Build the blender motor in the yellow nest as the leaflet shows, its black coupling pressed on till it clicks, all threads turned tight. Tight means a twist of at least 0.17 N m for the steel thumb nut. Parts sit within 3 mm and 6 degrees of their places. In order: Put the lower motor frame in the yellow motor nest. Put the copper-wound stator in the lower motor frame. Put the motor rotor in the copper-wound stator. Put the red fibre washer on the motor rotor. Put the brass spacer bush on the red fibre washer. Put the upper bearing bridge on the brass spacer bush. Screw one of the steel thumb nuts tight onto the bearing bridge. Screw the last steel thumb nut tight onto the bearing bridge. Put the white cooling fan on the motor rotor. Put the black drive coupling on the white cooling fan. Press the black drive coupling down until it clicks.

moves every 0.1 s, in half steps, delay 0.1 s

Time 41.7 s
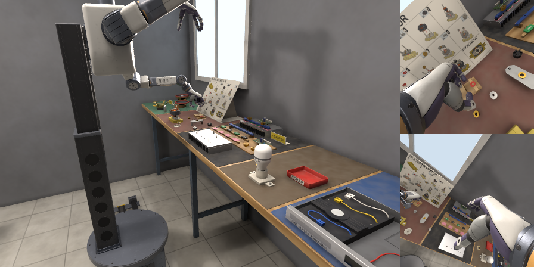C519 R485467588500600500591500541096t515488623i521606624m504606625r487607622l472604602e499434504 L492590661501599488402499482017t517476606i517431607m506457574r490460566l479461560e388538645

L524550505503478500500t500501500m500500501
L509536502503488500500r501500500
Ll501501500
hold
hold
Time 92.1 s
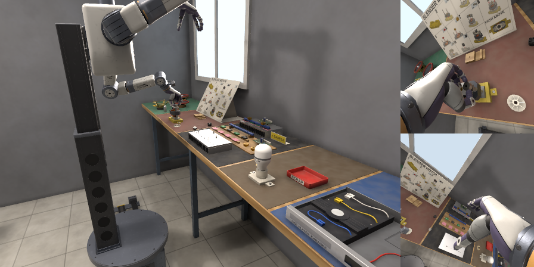C519 R485467588500600500591500541096t515488623i521606624m504606625r487607622l472604602e499434504 L455582645500600502432501427011t519471606i518435608m506456570r490459562l479459555e356548624

Lt499491498i502509497
Lt498491497
Lt497491497i502509496
Lt497490496i503509495
Lt497490496i503510495
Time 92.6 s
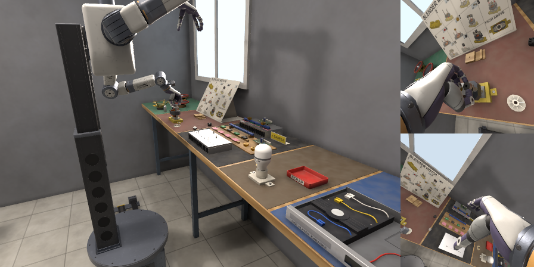C519 R485467587500600500591500541096t515488623i521606624m504606625r487607622l472604602e499434504 L455582645500600502432501427008t518469607i519438609m506456570r490459562l479459555e356548624

Lt497489496i502510496
Li501511496
Lt498488496i500511496
Lt500488496
Lt497498499i503501499
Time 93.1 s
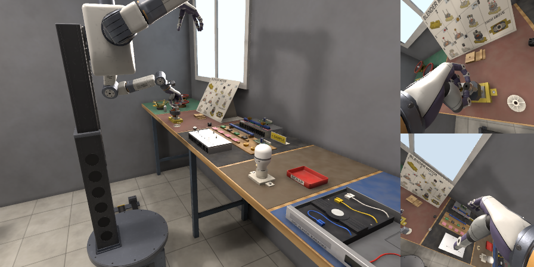C519 R485467587500600500591500541096t515488623i521606624m504606625r487607622l472604602e499434504 L455582645500600502432501427005t510468607i526440609m506456570r490459562l479459555e356548624

Lt496501499i503498499
Lt497502499i503497499
Lt501503500i499496500
Lt507503500i494495500
Lt512503500i489495500
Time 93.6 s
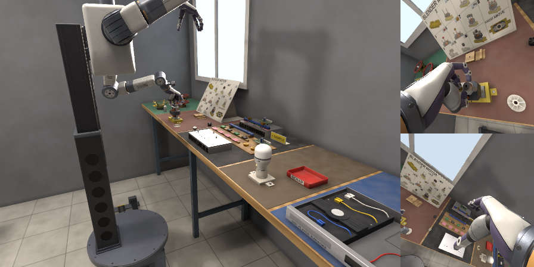C519 R485467588500600500591500541096t515488623i521606624m504606625r487607622l472604602e499434504 L455582645500600502432501427007t505469606i530438608m506456570r490459562l479459555e356548624

Lt512502500i490497500
L500500500t508499500i494502500
Lt503495499i499507499
Lt501490497i501511497
Lt498490497i501510497
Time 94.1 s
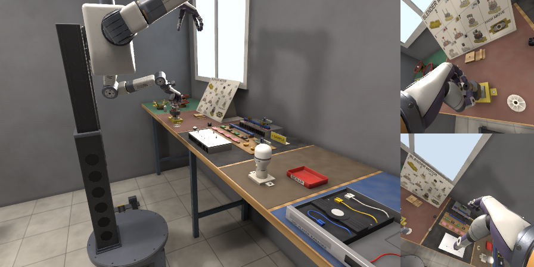C519 R485467588500600500591500541096t515488623i521606624m504606625r487607622l472604602e499434504 L455582645500600502432501427010t519471606i518436608m506456570r490459562l479459555e356548624

Li502509497
Lt497491496
Lt498491496i503509496
Lt497490496i503510496
Lt497489496i503510496
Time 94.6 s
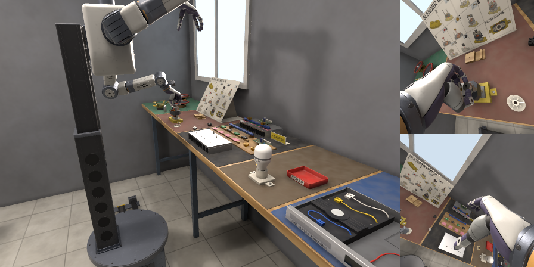C519 R485467587500600500591500541096t515488623i521606624m504606625r487607622l472604602e499434504 L455582645500600502432501427008t516469607i520438609m506456570r490459562l479459555e356548624

Lt497489496i502510496
Lt499488496i501510496
Lt500488496i499510496
Lt497497499i502502499
Lt496500499i502499499
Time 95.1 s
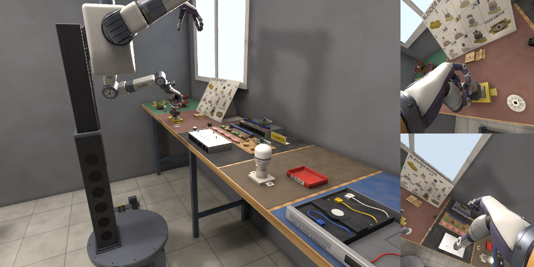C519 R485467587500600500591500541096t515488623i521606624m504606625r487607622l472604602e499434504 L455582645500600502432501427004t509467607i528441609m506456570r490459562l479459555e356548624

Lt496502499i503497499
Lt499503500i501496500
Lt505503500i496495500
Lt511503500i491495500
Lt513503500i489497500
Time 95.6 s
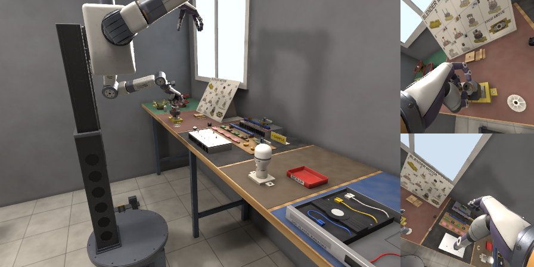C519 R485467588500600500591500541096t515488623i521606624m504606625r487607622l472604602e499434504 L455582645500600502432501427008t507469606i529437608m506456570r490459562l479459555e356548624

Lt509501500i492500500
Lt504497499i496505499
Lt501492498i500510498
Lt500489497i501511497
Lt499491497i502509497
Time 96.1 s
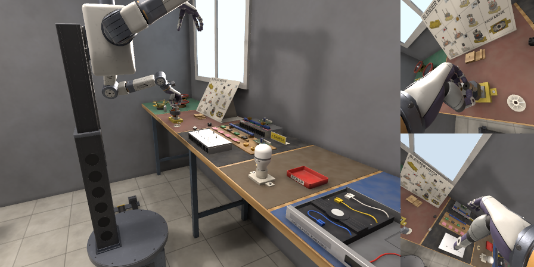C519 R485467588500600500591500541096t515488623i521606624m504606625r487607622l472604602e499434504 L455582645500600502432501427009t519470606i518437608m506456570r490459562l479459555e356548624

Lt498491497i502509496
Lt498491496i503509496
Lt497490496i503510496
Lt497490496i504510496
Lt497489496
Lt498488496i501511496
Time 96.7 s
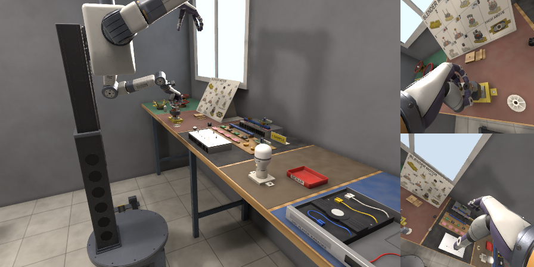C519 R485467588500600500591500541096t515488623i521606624m504606625r487607622l472604602e499434504 L455582645500600502432501427007t514469607i522438609m506456570r490459562l479459555e356548624

hold
Lt501488496
Lt497499499i503500499
Lt496502499i504498499
Li503497500
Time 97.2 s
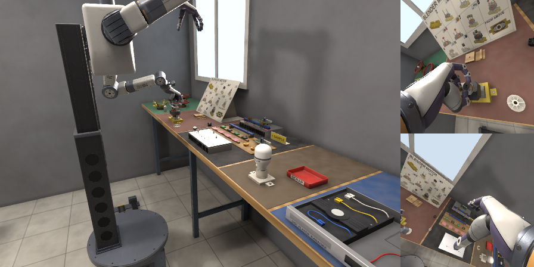C519 R485467587500600500591500541096t515488623i521606624m504606625r487607622l472604602e499434504 L455582645500600502432501427003t508467607i528441609m506456570r490459562l479459555e356548624

Lt502503500i498496500
Lt509503500i493495500
Lt513503500i489495500
Lt511502500i490498500
Lt506498499i495503499
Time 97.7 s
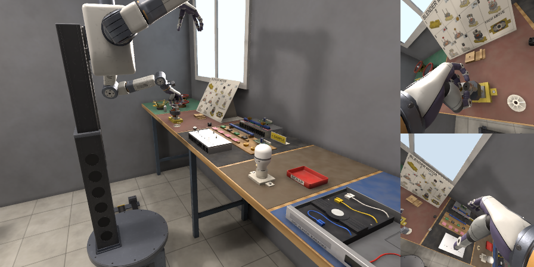C519 R485467588500600500591500541096t515488623i521606624m504606625r487607622l472604602e499434504 L455582645500600502432501427011t514471606i523434609m506456570r490459562l479459555e356548624

Lt502494498i499508498
Lt500490497i501511497
Lt498491498i501510497
Li502509497
Lt497491497
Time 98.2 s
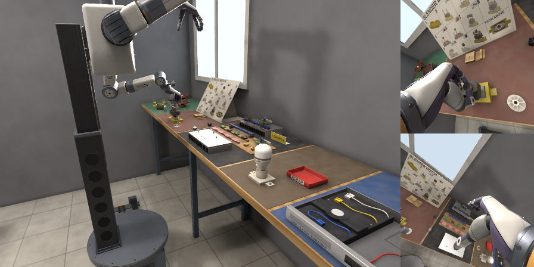C519 R485467588500600500591500541096t515488623i521606624m504606625r487607622l472604602e499434504 L455582645500600502432501427008t519470606i518438608m506456570r490459562l479459555e356548624

Lt497490496i503509496
Lt497490496i504510496
Lt497489496
Lt497489496i502511496
Lt498488496
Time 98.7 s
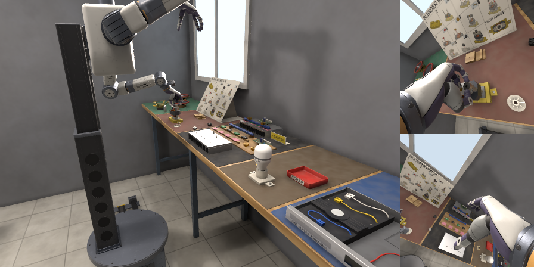C519 R485467587500600500591500541096t515488623i521606624m504606625r487607622l472604602e499434504 L455582645500600502432501427007t513469607i523438609m506456570r490459562l479459555e356548624

Lt500488496i499511496
Lt498498499i503502499
Lt497501499i503499499
Lt497502500i503497500
Lt500502500i500496500
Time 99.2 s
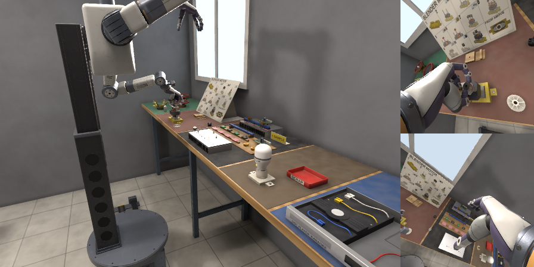C519 R485467587500600500591500541096t515488623i521606624m504606625r487607622l472604602e499434504 L455582644500600502432501427004t507467606i529441608m506456570r490459562l479459555e356548624

Lt506503500i495495500
Lt511504500i490495500
Lt512503500i489497500
Lt508500499i493500499
Lt504495498i498506498
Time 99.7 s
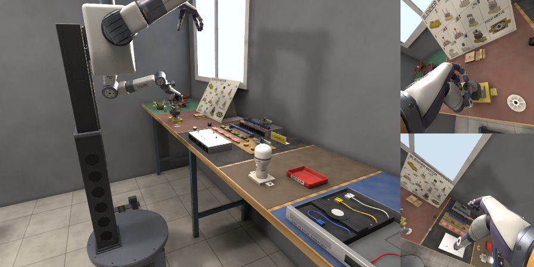C519 R485467588500600500591500541096t515488623i521606624m504606625r487607622l472604602e499434504 L455582645500600502432501427012t516472606i521434609m506456570r490459562l479459555e356548624

Lt501491497i501510497
Lt500490497i501511497
Lt498491498
Li502509497
Lt497491496i503509496
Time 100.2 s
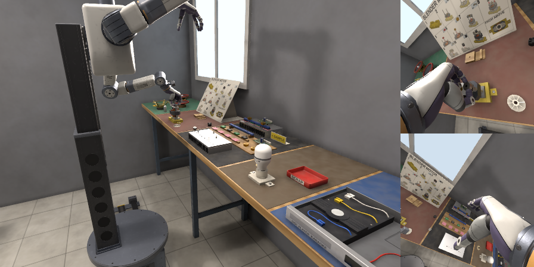C519 R485467587500600500591500541096t515488623i521606624m504606625r487607622l472604602e499434504 L455582645500600502432501427008t519470606i518438608m506456570r490459562l479459555e356548624

Lt497490496i504510496
Lt496489496
Li502510496
Lt498488496i501511496
Lt499488496
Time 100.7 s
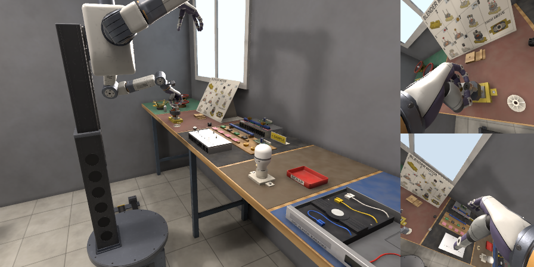C519 R485467587500600500591500541096t515488623i521606624m504606625r487607622l472604602e499434504 L455582645500600502432501427007t512469607i523439609m506456570r490459562l479459555e356548624

Li499510496
Lt497499499i503500499
Lt496502499i503497500
Lt498502500i502496500
Lt503503500i497495500
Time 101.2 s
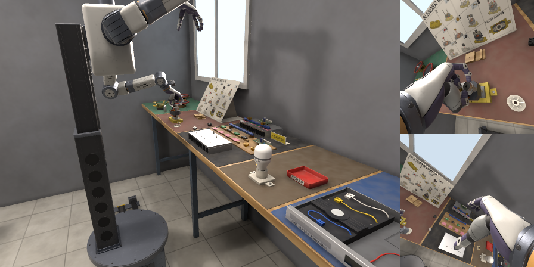C519 R485467587500600500591500541096t515488623i521606624m504606625r487607622l472604602e499434504 L455582645500600502432501427004t506467606i530440608m506456570r490459562l479459555e356548624

Lt510504500i492495500
L500500500t513504500i489496500
Lt510501500i491499500
Lt505497499i496504499
Lt501492498i499509498
